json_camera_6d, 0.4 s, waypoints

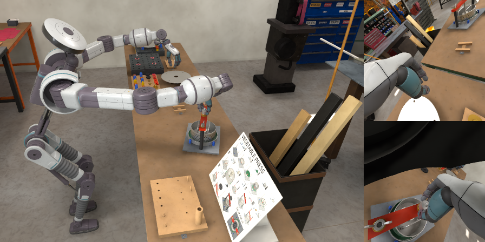R 134 -65 1780, -2 84 54, -61 -44 66, 29, tips 22 30 153, 30 79 155, 6 80 155. L -71 -459 2395, -2 84 55, -89 -26 36, 16, tips 21 -40 153, 30 -76 155, 6 -76 155. Base. Camera 1107, 3 -84 -54
{"right": {"position": [0.134, -0.065, 1.780], "rotation": [-0.794, 0.313, -0.521, -0.607, -0.444, 0.659], "gripper": 0.029, "thumb": [0.022, 0.030, 0.153], "index": [0.030, 0.079, 0.155], "middle": [0.006, 0.080, 0.155]}, "left": {"position": [-0.071, -0.459, 2.395], "rotation": [-0.448, 0.480, -0.755, -0.894, -0.263, 0.363], "gripper": 0.016, "thumb": [0.021, -0.040, 0.153], "index": [0.030, -0.076, 0.155], "middle": [0.006, -0.076, 0.155]}, "base": [0.000, 0.000, 0.000]}

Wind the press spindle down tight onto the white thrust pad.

{"right": {"position": [0.134, -0.064, 1.779], "rotation": [-0.795, 0.313, -0.521, -0.607, -0.444, 0.660], "gripper": 0.011, "thumb": [0.022, 0.039, 0.152], "index": [0.030, 0.073, 0.154], "middle": [0.006, 0.078, 0.154]}, "left": {"position": [-0.071, -0.459, 2.395], "rotation": [-0.448, 0.479, -0.755, -0.894, -0.263, 0.363], "gripper": 0.016, "thumb": [0.021, -0.040, 0.153], "index": [0.030, -0.076, 0.155], "middle": [0.006, -0.077, 0.154]}, "base": [0.000, 0.000, 0.000]}
